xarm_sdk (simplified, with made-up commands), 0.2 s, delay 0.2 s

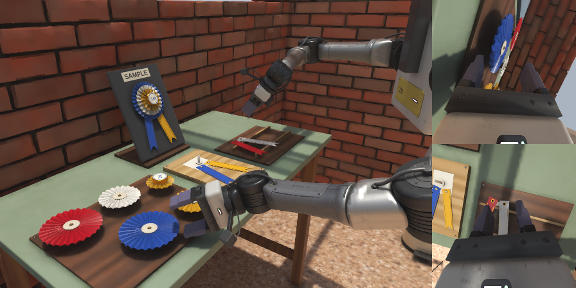R 568 -152 139, 61 -1 -79, -2 -100 0, 43. L 644 438 60, 91 23 -34, 33 9 94, 70. Base. Camera 447 1011 488, 19 -90 -39, -98 -20 -1
right.set_servo_cartesian([567.7, -152.4, 139.1, 179.9, -37.8, -1.1])
right.set_gripper_position(389)
left.set_servo_cartesian([643.9, 438.2, 60.3, 109.9, 0.2, 104.0])
left.set_gripper_position(633)
base.move(0.0, 0.0, 0.0)

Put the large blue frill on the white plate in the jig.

left.set_servo_cartesian([660.2, 441.8, 56.2, 109.9, 0.2, 104.0])
base.move(-0.1, 0.0, 0.0)
